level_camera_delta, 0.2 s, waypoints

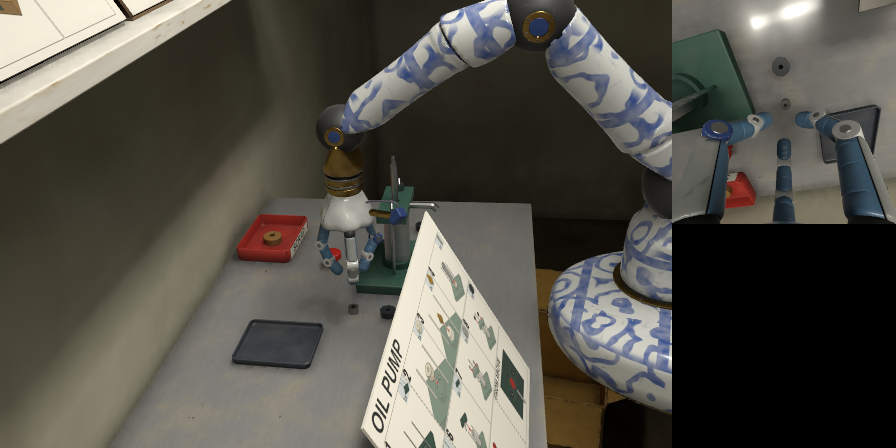R -23 635 1034, 0 100 0, -83 0 -56, 32, tips 0 -24 146, 21 12 146, -21 12 146. Base. Camera 721, -4 47 88, 100 8 0

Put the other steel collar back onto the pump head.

R499537497500501501499t500500500i500500500m500500500 B500500500
